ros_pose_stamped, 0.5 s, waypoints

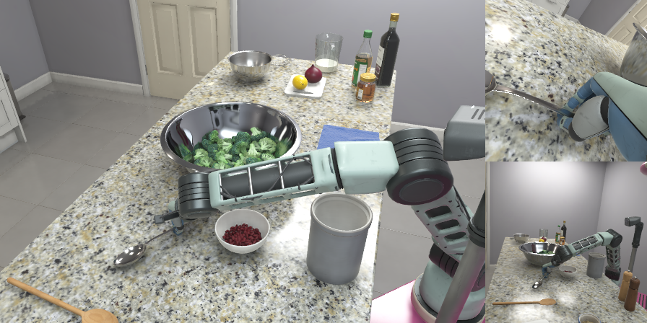R 580 592 13, 2 10 -99, 100 -5 2, 0, tips 11 37 101, 14 43 102, 6 37 54, -8 35 48, -18 35 44. Camera -159 768 732, 74 -36 -57, -44 -90 -1
pose: {position: {x: 0.5801, y: 0.5924, z: 0.0134}, orientation: {x: -0.724, y: -0.688, z: -0.042, w: 0.029}}
gripper: {position: 0.0000}
thumb: {thumb_x: 0.0106, thumb_y: 0.0375, thumb_z: 0.1010}
index: {index_x: 0.0144, index_y: 0.0430, index_z: 0.1023}
middle: {middle_x: 0.0056, middle_y: 0.0371, middle_z: 0.0543}
ring: {ring_x: -0.0081, ring_y: 0.0354, ring_z: 0.0484}
little: {little_x: -0.0183, little_y: 0.0346, little_z: 0.0439}

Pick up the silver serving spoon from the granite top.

pose: {position: {x: 0.5802, y: 0.5930, z: 0.0920}, orientation: {x: -0.724, y: -0.688, z: -0.042, w: 0.030}}
gripper: {position: 0.0003}
thumb: {thumb_x: 0.0148, thumb_y: 0.0535, thumb_z: 0.0940}
index: {index_x: 0.0177, index_y: 0.0269, index_z: 0.0940}
middle: {middle_x: 0.0056, middle_y: 0.0367, middle_z: 0.0561}
ring: {ring_x: -0.0080, ring_y: 0.0345, ring_z: 0.0514}
little: {little_x: -0.0172, little_y: 0.0338, little_z: 0.0457}
